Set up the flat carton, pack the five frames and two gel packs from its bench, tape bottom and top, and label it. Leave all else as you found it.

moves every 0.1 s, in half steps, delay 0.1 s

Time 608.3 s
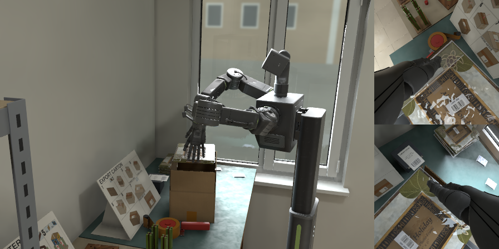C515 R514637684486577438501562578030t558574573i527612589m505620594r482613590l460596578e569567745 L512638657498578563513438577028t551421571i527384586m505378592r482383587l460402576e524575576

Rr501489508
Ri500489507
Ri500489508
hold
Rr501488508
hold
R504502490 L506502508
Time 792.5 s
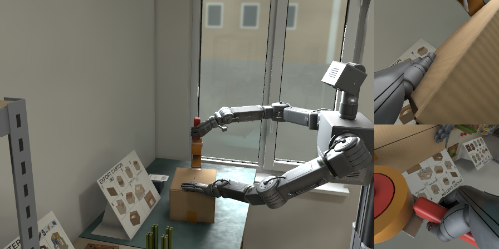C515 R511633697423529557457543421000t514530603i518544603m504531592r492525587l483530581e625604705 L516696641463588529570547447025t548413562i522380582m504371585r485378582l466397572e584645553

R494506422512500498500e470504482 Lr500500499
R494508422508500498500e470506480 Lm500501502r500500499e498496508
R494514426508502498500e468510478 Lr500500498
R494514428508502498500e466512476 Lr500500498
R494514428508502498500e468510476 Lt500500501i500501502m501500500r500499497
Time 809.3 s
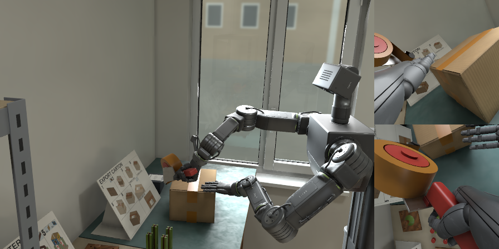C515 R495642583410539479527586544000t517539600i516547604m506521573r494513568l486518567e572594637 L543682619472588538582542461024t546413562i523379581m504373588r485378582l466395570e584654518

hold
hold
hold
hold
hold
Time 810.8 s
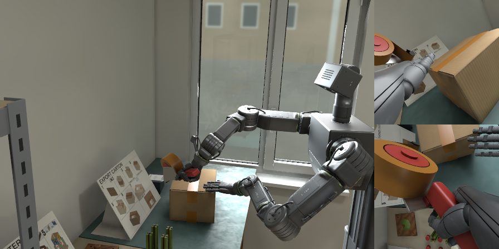C515 R495647584415547474526578557000t517539600i516547604m506521573r494513568l486518567e572595637 L545683618476588541583540461024t546413562i523379581m504373588r485378582l466395570e585654516

R522558532544458482500 L536508488510506488500
R524560532544458480500 L538508488510506488500
R524564534544458480500 L538512488510506488500m500498497
R524566532544458480500 L538514490510508488500
R524570534544458480500 L536516490510508488500
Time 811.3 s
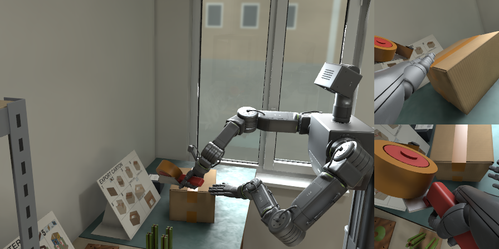C515 R500661590431565468515556582000t517539600i516547604m506521573r494513568l486518567e572598639 L552685616485587547584536460024t546413562i523379582m504373588r485378582l466395570e588657511

R524570534544458482500 L536518490510506486500
R524572534542458482500 L536518490510506486500m500498497e512504478
R526574532542458482500 L536520490510506486500e512504478
R526578534542458482500 L538520492510506486500e512504480
R526580534544458482500 L538520492510506486500
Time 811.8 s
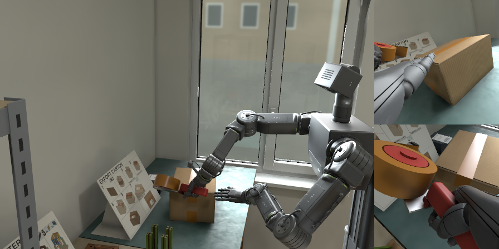C515 R504676597450582471494530595000t517538600i516546604m506521573r494513568l486518567e572602638 L559689615495584553585531458024t546413562i523379582m504373588r485378582l466395570e591658506

R526582534544456482500 L538520492510506486500
R526586534544456482500 L538520492512506486500
R526588534542458482500 L538520492512506486500
R526590534542458482500e508556486 L538522492512506484500
R526590534540460482500e510564486 L538520494510506484500
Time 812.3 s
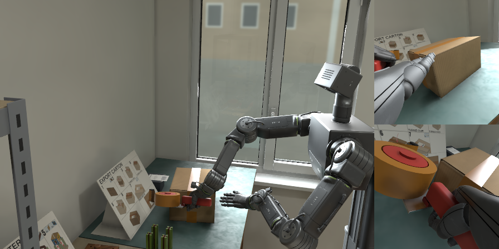C515 R509694604469594484468505595000t517538600i516546604m506521573r494513568l486518567e572610635 L566693613505580560586526457024t546413562i523379582m504373588r485378582l466395570e596660503

R522580530536464486500e512568490 L534518496510506486500
R518564524528472490500e514560496 L528514498508504490500
R514538516518482494500 L520508498
R510518508510490498500 L512504498502502496500
hold
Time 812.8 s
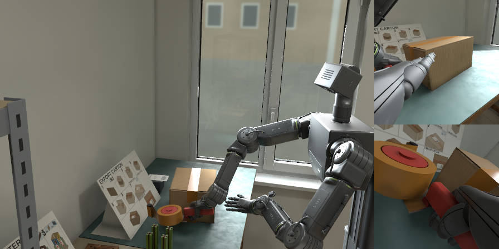C515 R512707609480598497451493587000t517538600i516546604m506521573r494513568l485518567e574620634 L571695613512576563587523456024t546413562i523379582m504373588r485378582l466395570e598661501

R504498500500498504500
R502496500 L502498500
hold
hold
R502496500498500504500
hold
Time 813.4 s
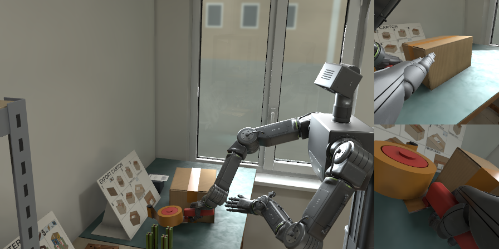C515 R513707609479598497450492586000t517538600i516546604m506521573r494513568l485518567e574620634 L571695613513576563587522456024t546413562i523379581m504373588r485378582l466395570e598661501

R502504500498502504500
R502518500498506506500
R500536502498510508500
R498552502498514510500
R496558500498514510500e524570458
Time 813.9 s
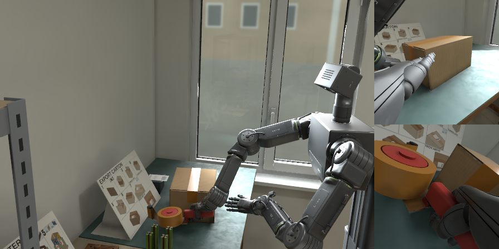C515 R512711609477597496454492588000t517538600i516546604m506521573r494513568l485518567e575625632 L571695613513576563587522456024t546413562i523379581m504373588r485378582l466395570e598661501

R498556500498512510500e526570460
R500546500498508508500e524558466
R502532502e518544476
R504518502e512528486
R504508502e508518492
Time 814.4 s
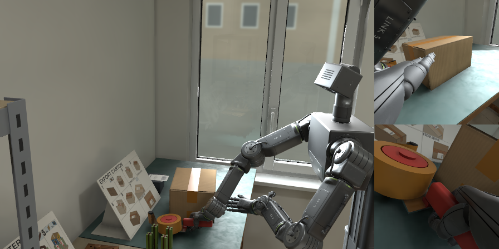C515 R511721609474596497460492591000t517538600i516546604m506521573r494513568l485518567e580635626 L571695613513576563587522456024t546413562i523379582m504373588r485378582l466395570e598661501

Re502510496
hold
hold
hold
hold
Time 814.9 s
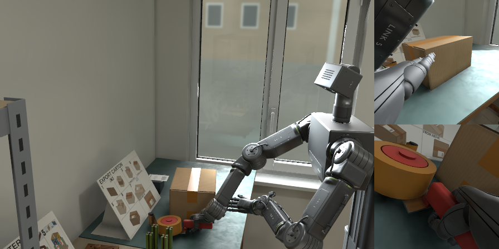C515 R511722609473596497460492591000t517538600i516546604m506521573r494513568l485518567e580636626 L571695613513576563587522456024t546413562i523379581m504373588r485378582l466395570e598661501

R502496500500500500500t497506498i500494498m501498496r500498496l502500500
Rt500500499i500499500m500499500r500499500l500499500
Rt500499500i500501500m500501500r500501500l499501500
Rt499499500i500502500m500502500r499502501l499501501
Rt499499500i500502500m500502501r499502502l499501501
Rt498497500i500503500m500504502r499504503l499503503
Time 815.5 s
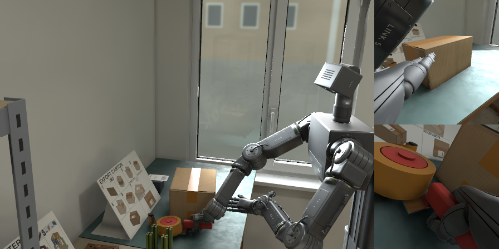C515 R511722609475597497460492591000t518536600i516549604m506523576r493515571l483519568e580636626 L571695613513576563587522456024t546413562i523379581m504373588r485378582l466395570e598661501

Rt496486503i501511501m498518517r497528523l498520518
Rt494474504i502519501m498538526r497548528l498534522
Rt493467502i502525500m498551523r496549525l496543521
Rt496470500i503528498m499538514r499539511l495540508
Rt496470497i502520498m501525504
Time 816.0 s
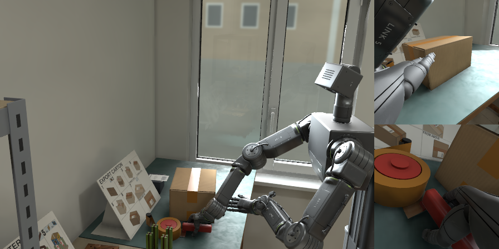C515 R511721609473596497460492591053t513508604i518576605m503571604r489566601l479563593e580636626 L571695613513576563587522456024t546413562i523379582m504372588r485378582l466395570e598661501

Rt497477496i500505500m500509501r500512501l498516497
R504504500t498484496i499496501m500503500 Lm500498497
Rt499493498i499494501l500505498
Rt500500501i499496501l500502499
Rt501509504r500501500
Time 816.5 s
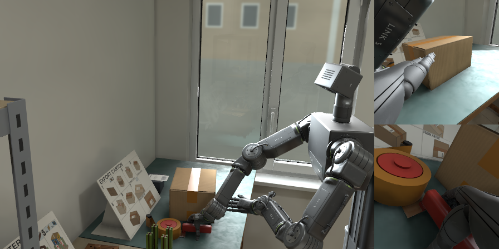C515 R511722609474596497460492591081t511485601i518579605m503579605r489578602l477579590e580636626 L571695613513576563587522456024t546413562i523379582m504373588r485378582l466395570e598661501

Rt502518505i500496501m500498501 Lm500498497
Rt502525504i500492500m500496500
Rt502531503i500489501m500494500
Rt501530501i500489500m500494500
Rt499500499i500507499m500503500
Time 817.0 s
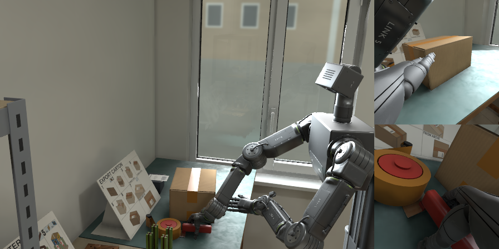C515 R511721609474596496460493591052t514508606i517570606m503573605r489579602l477579590e580636626 L571695613513576563587522456024t546413562i523379582m504373588r485378582l466395570e598661501

R500500506t499496498i500503499m500496500r500495500l500489502
R502494510t498497499m500491500r500489500l500483502
R502476510t498505499i500499500m500488500r500489500l500484501
R502454512t499511500m500488500r500488500l500495500
R502432510500502500500t500511500i500501500m500495500r500489500l500496500
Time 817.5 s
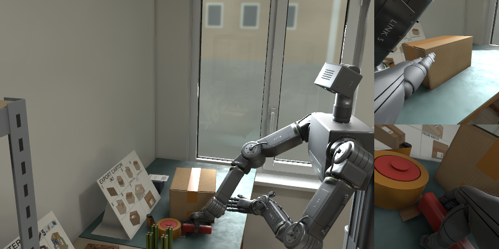C515 R511719610474596497460492591044t512512604i517573605m503563605r489567602l477563592e579633629 L571695613513576563587522456024t546413562i523379581m504373588r485378582l466395570e598661501

R502418506496504500500t500501500i500499500r500495500l500501500
R500412498486508502500t500506499i500493500m500498499r500497500l500499500 L500496500502500500500
R498414490472516506500t501518495i500485499m500494498r500499500l500499500 L498490500504498500500
R494418482456526510500t503530490i500480497m500491497 L494486500506498498500
R492424478444534512500t500498501i500499500m500500501r500498500l500498500 L492480500508498498500
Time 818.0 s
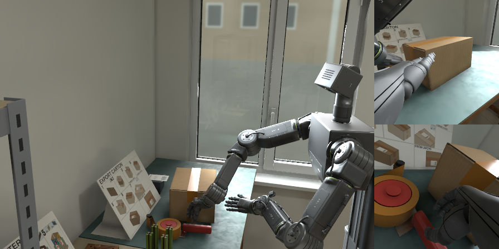C515 R511703610471595487467502594015t514531601i517560604m503556604r489560602l477562592e575622640 L570694613513575564587523457024t546413562i523379581m504373588r485378582l466395570e598661500

R488426482436542514500t499489504i500501501 L492478500510498496500
R486424492432546514500i500502502 L490476498510496496500
R486418508432550512500 L490476498510496496500
R486414526434554512500 L490476500510496498500
R488412544436556510500t500499500 L490476500510496498500
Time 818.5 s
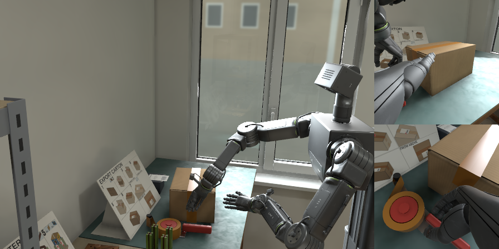C515 R507688608454580460494542591026t512521605i517559606m503559605r490559602l476561592e578617654 L568690613513571569589523460024t546413562i523379581m504373588r485378582l466395570e598661499

R490412562438558508500 L490476500510496496500
R494416578440560506500 L490476498512496496500
R500420592442564504500 L490474498512496496500
R506426604444564502500 L490474498512496496500
R514432614446566500500 L490472498512494496500
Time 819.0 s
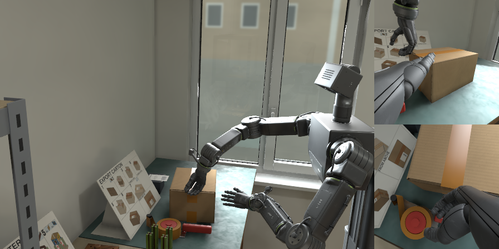C515 R505671623433560455525574562026t512520605i517559606m503559605r489559602l476561592e586614671 L566685613513565575590524464024t546413562i523379581m504373588r485378582l466395570e599661498

R523442622446566498500 L488472498512494496500
R529452626446566494500 L488472498512494496500e498498498
R537462628446566492500 L488472498512494496500
R541472626446566488500 L488470498512494496500
R547480620446566486500 L488470496512494496500
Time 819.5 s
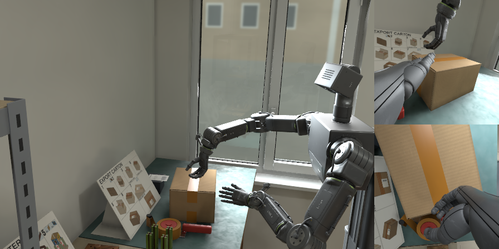C515 R509662647418549469546587515026t512520605i517559606m503559605r489559602l476561592e601612687 L563679613512559580592524469024t546413562i523379581m504373588r485378582l466395570e599661498

R548490612446564482500 L488472496512494496500
R548496602446562480500 L488472496512494496500
R548504590444560478500 L488472496512494496500
R546508578442558478500 L488472496512494496500
R542514566440556476500 L488472496512494498500
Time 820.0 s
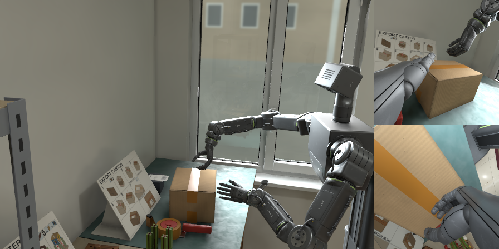C515 R518662668416552486553576462026t512520605i517559606m503559605r489559602l476561592e614612696 L560674613510552585594523475024t546413562i523379581m504373588r485378582l466395570e600662498

R536516554436552476500 L490474498512494498500
R530518542434550476500 L490474496512494498500
R524516532438544480500 L490478496510494496500
R518514522448538484500 L492482496
R512508514464526490500 L494488498506496498500
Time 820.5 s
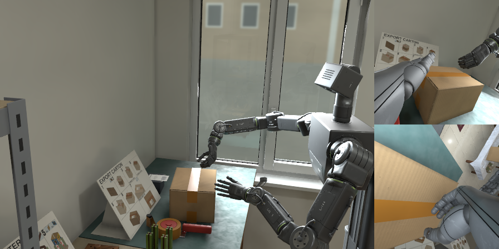C515 R524666677421560490543543420026t512520605i517559606m503559605r489559602l476561592e620615698 L558669613508546589595523480024t546413562i523379581m504373588r485378582l466395570e602663498

R506504506480516494500 L498492498
hold
hold
hold
hold
hold
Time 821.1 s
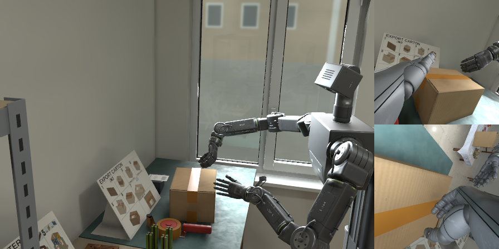C515 R524666678422561490538534414026t512520605i517559606m503559605r489559602l476561592e621616698 L557668613507544590596523482024t546413562i523379581m504372588r485378582l466395570e602663499

hold
R502498494
Re496494500 Lm500498497
Lm500499498
R502498496
Lm500498497
hold
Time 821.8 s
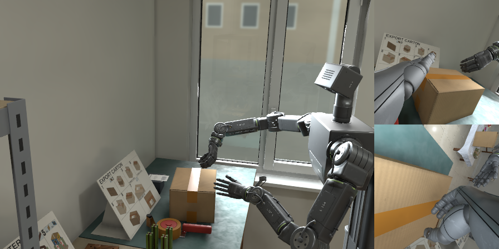C515 R524667678422561490538534414026t512520605i517559606m503559605r489559602l476561592e620615698 L557668613507544589596523482024t546413562i523379581m504374589r485378582l466395570e602663499

Lm500497497
hold
B504494502
Lm500498497 B510485505
Lm500499498 B517474510
Lm500500499 B524465513
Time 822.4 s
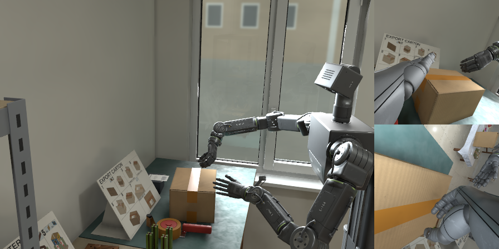C515 R522666679422561489539535415026t512520605i517559606m503559605r489559602l476561592e615615703 L555668615506544590596523483025t546413562i523379581m504371585r485378582l466395570e600663504

Lm500501501 B530457516
R500502506498500500500 B534451518
R502500502 B536448520
B537447520
B536448519
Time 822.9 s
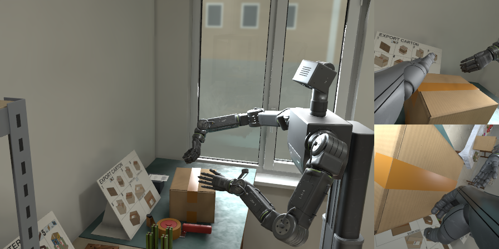C515 R499667697423561484544534417026t512520605i517559606m503559605r489559602l476561592e591615727 L537668635500544590597523489025t546413562i523379581m504371586r485378582l466395570e589663527

B533452518
B529458516
B523465513
B517475509
R506494494 B510485506
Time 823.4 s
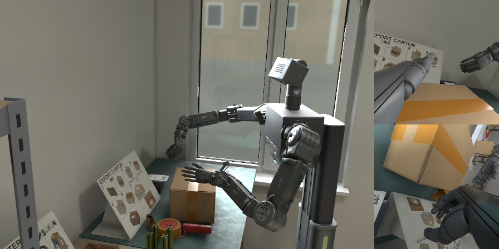C515 R478667712424561479549533420026t512520605i517559606m503559605r489559602l476561592e570615745 L519668652495544590597522494025t546413562i523379581m504371586r485378582l466395570e579663545

hold
hold
hold
hold
hold
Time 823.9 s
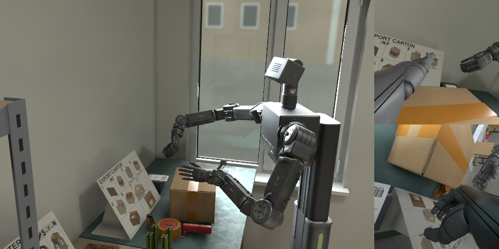C515 R477666712424561479550534420026t512520605i517559606m503559605r489559602l476561592e569615746 L519668652494544590597523495025t546413562i523379581m504371586r485378582l466395570e579663546

hold
hold
hold
hold
hold
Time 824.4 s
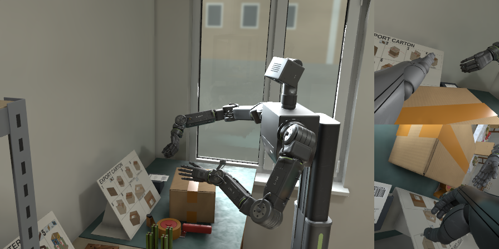C515 R476667712424561479550534420026t512520605i517559606m503559605r489559602l476561592e569615746 L518668653494544590597523495025t546413562i523379581m504371586r485378582l466395570e579663546

hold
R502504502488508496500 L500496500502500500500
R502508504476516492500 L498494498504498500500
R502514508458528486500 L494490498506496498500
R502520510446536482500 L492488498506496498500
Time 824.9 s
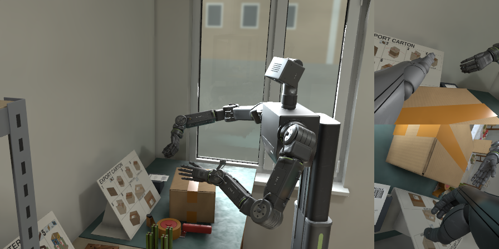C515 R476667713425562478547526416026t512520605i517559606m503559605r489559602l476561592e569616746 L518668653494543590597523496025t546413562i523379581m504371586r485378582l466395570e579664547

R502524512438540480500 L492486498506496498500
R500526512436542480500 L492486498506496498500
R500528514434544482500 L492486498508496498500
R502532512434546482500 L494486496508496500500
R506536514434546484500 L494488496508496500500
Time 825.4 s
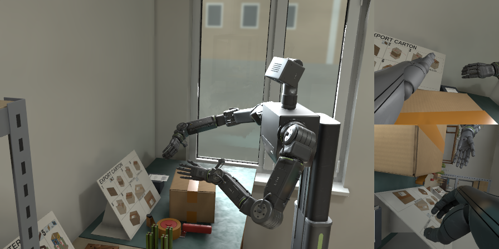C515 R476673715426562472522483404026t512520605i517559606m503559605r489559602l476561592e571624745 L516665653492539592598521499025t546413562i523379581m504371586r485378582l466395570e579665548

R508540514436548484500 L494488496
R512546514436548486500 L494490496506498498500
R514552514436548486500 L494490496506498498500
R520560514436550488500 L496490498506498498500
R524564510436550488500 L496492498506496498500
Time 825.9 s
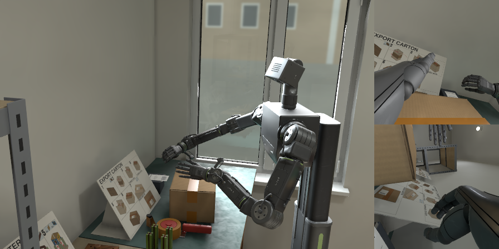C515 R477681718424557470489442419026t512520605i517559606m503559605r489559602l476561592e577635742 L514663652491536593598520502025t546413562i523379581m504371586r485378582l466395570e580665549

R532572506436550488500 L496492498
R540576502436550488500 L496492496504498500500
R546582496436552488500 L496492496504498500500
R550584492438550488500 L496494496504498500500
R546576490446544490500 L498496496504498500500
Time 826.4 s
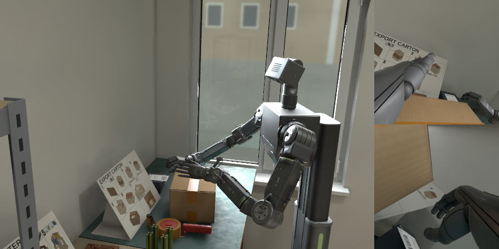C515 R483695719419551473462417459026t512520605i517559606m503559605r489559602l476561592e587650736 L513662652489533594598520504025t546413562i523379581m504371586r485378582l466395570e580666550

R540560490458536492500 L498496498
R526538494474524496500
R514520496486512498500
hold
hold
